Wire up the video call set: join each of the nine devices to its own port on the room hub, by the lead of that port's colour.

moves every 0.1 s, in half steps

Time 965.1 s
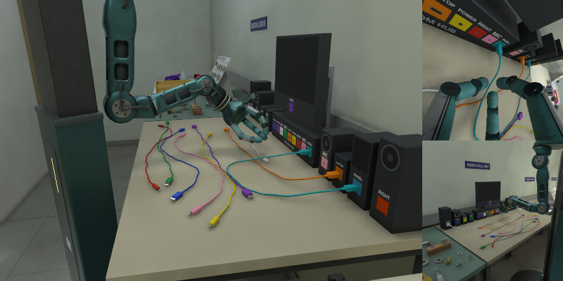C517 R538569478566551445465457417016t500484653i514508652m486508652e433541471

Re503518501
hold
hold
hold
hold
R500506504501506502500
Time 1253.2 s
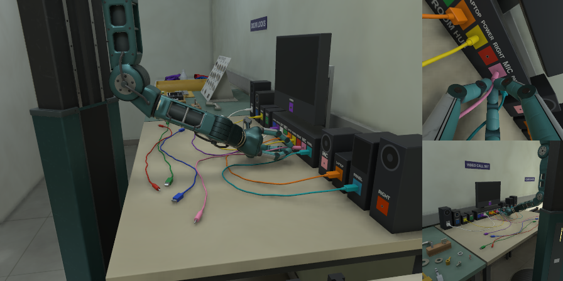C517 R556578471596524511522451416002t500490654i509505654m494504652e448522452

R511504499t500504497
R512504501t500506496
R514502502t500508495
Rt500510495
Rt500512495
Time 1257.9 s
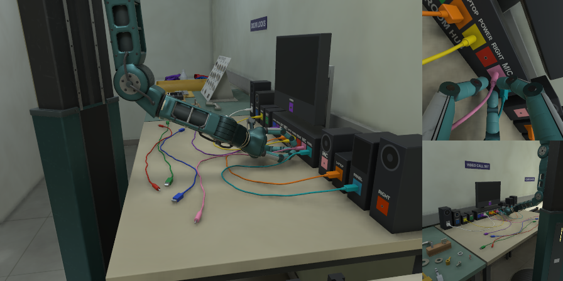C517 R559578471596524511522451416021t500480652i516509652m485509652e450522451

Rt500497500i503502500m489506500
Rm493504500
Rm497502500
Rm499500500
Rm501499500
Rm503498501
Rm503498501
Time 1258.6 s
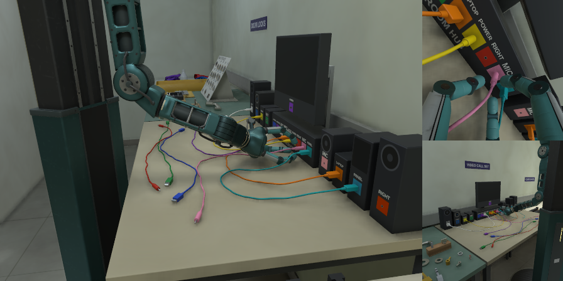C517 R559578471596524511522451416032t500477652i520511652m476514652e450522451

Rm504498501
Rm504498500
hold
Rm503498500
hold
hold
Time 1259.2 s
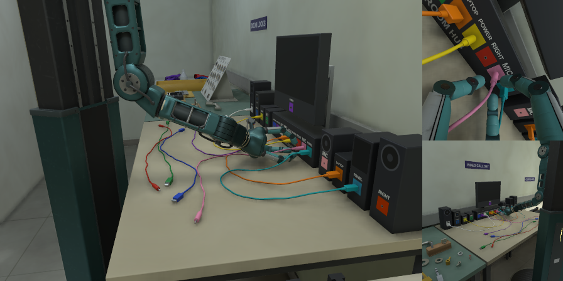C517 R559578471596524511522451416028t500477652i520511652m481511653e450522451

hold
R497490499t500504500i496498500m504498499
R490476498
R480462496t500504500i496498500m503498500
R473456491503502501500t500504498i494497497m507496497
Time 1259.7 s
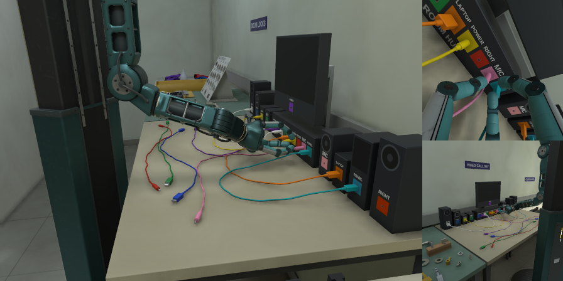C517 R556572470596525511522451416019t500482652i516509652m485509652e446522452

R469468469512508505500t500501500i499499500m501500500
R469488444521516510500t500505498i494496497m506497497
R471498429526518512500t500511496i487492493m513493493
R470500428527520513500t500500501i499500500m501500500
R469500426528520515500t500495503i506504504m493504504
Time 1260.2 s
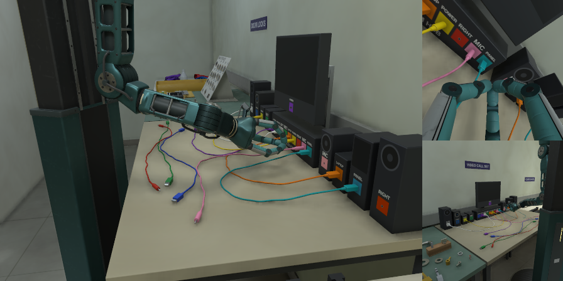C517 R548568454594533503513471405005t500487651i509505649m492505649e438521455

R467502425530522514500
R465502426530522514500
R464502429528522515500
R460502430525524514500
R456502435525524514500
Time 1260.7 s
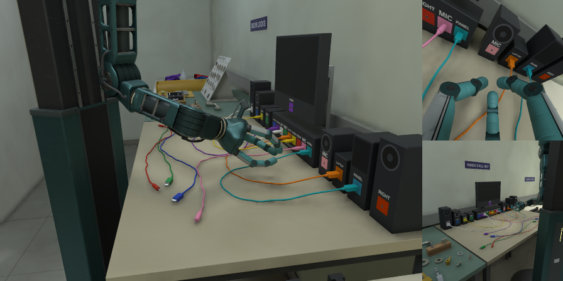C517 R538569435589546495496497400017t500483653i514508653m486508653e439521461

R451500439527526513500
R452500444524526512500
R449498447522528513500
R448496450522528513500
R452496457522526512500
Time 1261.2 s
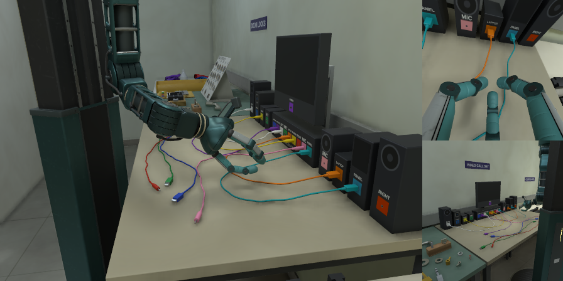C517 R524568420580558486472517405017t500483653i514508653m486508653e441521466

R458496465518522509500
R464498473513518509500
R472498480510516506500
R486500489504510504500
hold
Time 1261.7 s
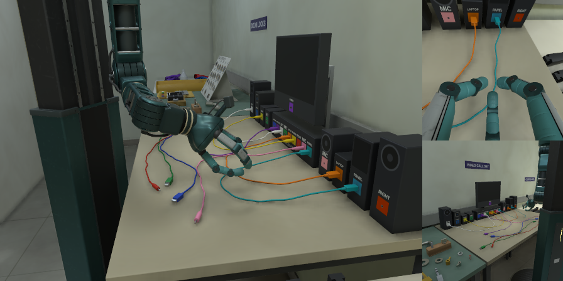C517 R517567415575564482459523412017t500483653i514508653m486508653e443520469

hold
hold
B499500504
B496500518
B493500537
B489499554
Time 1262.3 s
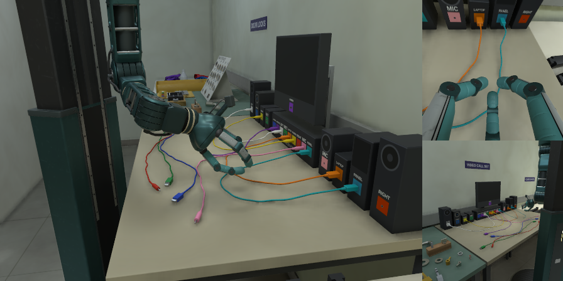C517 R518567419575564486463523410017t500483653i514508653m486508653e441520471

B488499562
B487499562
R498502501 B489499553
B492500540
B496500520
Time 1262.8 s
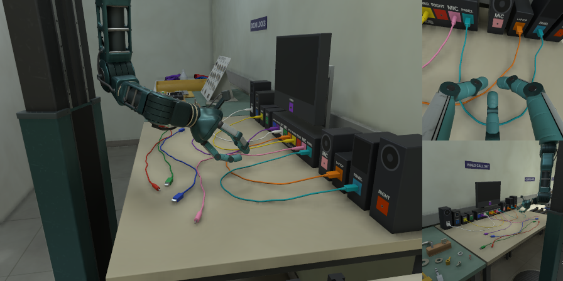C517 R518567440577564501482523404017t500483653i514508653m486508653e433520474

hold
R503504496
hold
R500502500
hold
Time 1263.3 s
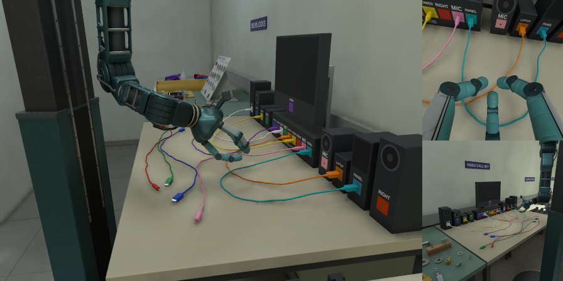C517 R518567440577564501482523404017t500483653i514508653m486508653e433520474

hold
hold
hold
hold
hold
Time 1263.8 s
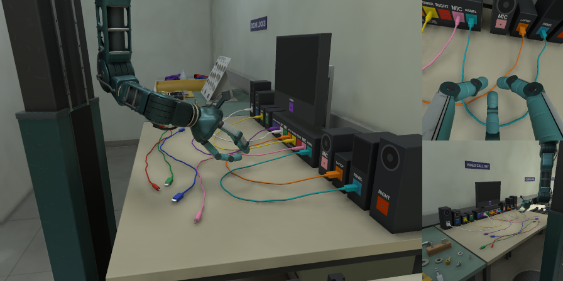C517 R518567440577564501482523404017t500483653i514508653m486508653e432520474

R500500500e499510503
Re497518504
Re497524504
Re497526504
Re497530504
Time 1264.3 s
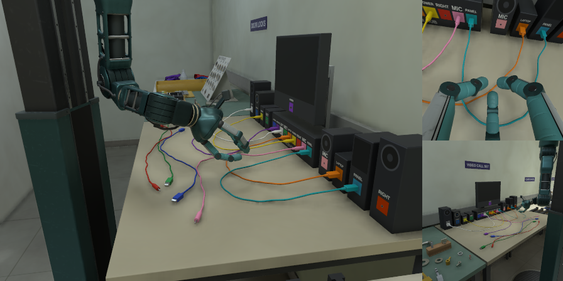C517 R518567440577564501482523404017t500483653i514508653m486508653e432525475

R500500500e497536504
Re497540504
Re499542503
Re500542500
Re502542499
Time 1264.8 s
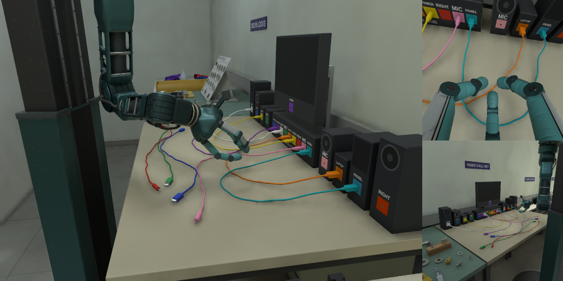C517 R518567440577564501482523404017t500483653i514508653m486508653e431535475

Re501542497
Re503542496
Re504542496
Re504544494
Re505540493
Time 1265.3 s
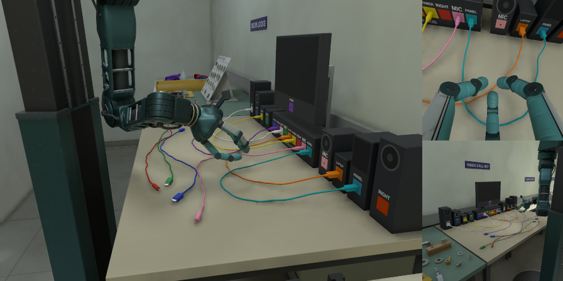C517 R518567440577564501482523404017t500483653i514508653m486508653e432546474

R500504500e504534494
Re504526496
hold
Re503512496
hold
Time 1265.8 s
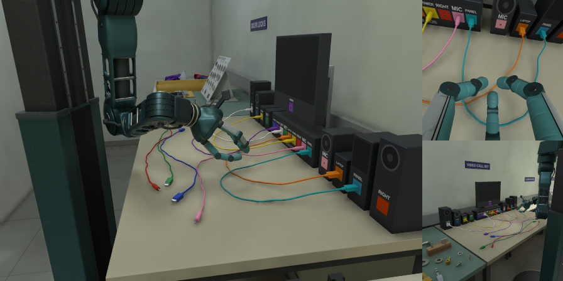C517 R518567440577564501482523404017t500483653i514508653m486508653e433552473

hold
hold
hold
R497504495504504503500
R495504489505510506500
R490506485507516510500
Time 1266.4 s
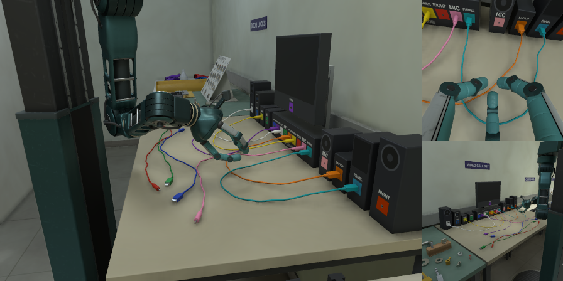C517 R518567439575566500479524405017t500483653i514508653m486508653e433553473

R487506482508522512500
R484506477512526514500
R482506473514528515500
R482506469514530515500
R482508469513530516500
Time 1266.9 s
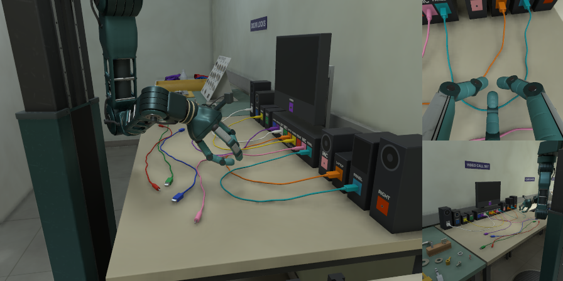C517 R513569432565575492455530416017t500483653i514508653m486508653e433552475

R480508470513530518500
R480508470513530518500
R480506470513532518500
R480506470513532516500
R480508470514530515500
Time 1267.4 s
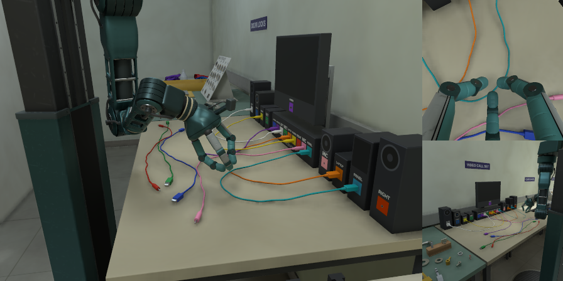C517 R507570424549586485429530436017t500483653i514508653m486508653e435553473

R480508470514530515500
R481508471513530518500
R481508471513530518500
R481510471513530516500
R480512470514532515500
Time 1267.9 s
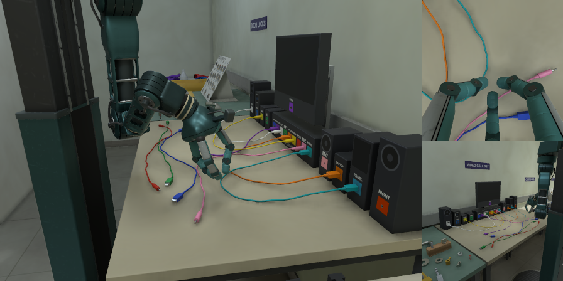C517 R502572416532594486411525462017t500483653i514508653m486508653e438554468

R480512470514532515500
R480514470513532518500
R480518470513530518500
R481520471513530516500
R481520471513530516500
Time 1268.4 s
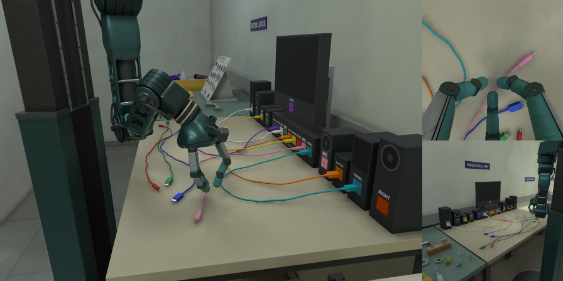C517 R496576409514599492401514492017t500483653i514508653m486508653e442554462

R481520471513528516500
R483518475510526515500
R487516479508522512500
R491512487506516508500
R493508490504510504500
